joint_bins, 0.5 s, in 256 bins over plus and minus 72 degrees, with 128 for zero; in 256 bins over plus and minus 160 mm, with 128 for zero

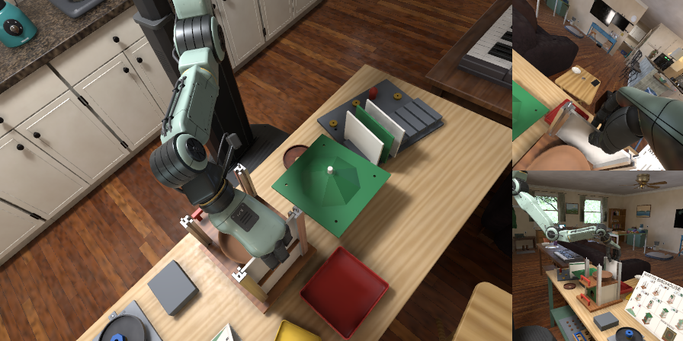R joints 51 35 68 29 -78 -48, 589 -449 310, 1 2 -100, 100 -4 1, 5, tips 20 44 149, 27 69 150, 4 67 149, -16 68 145. Torso joints 826. Base. Camera 770 -559 915, -43 31 -85, 78 60 -18

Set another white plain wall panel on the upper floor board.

128 129 133 128 123 131 30 128 126 128 128 129 128 129 130 129 128 129 128 128 128 128 128
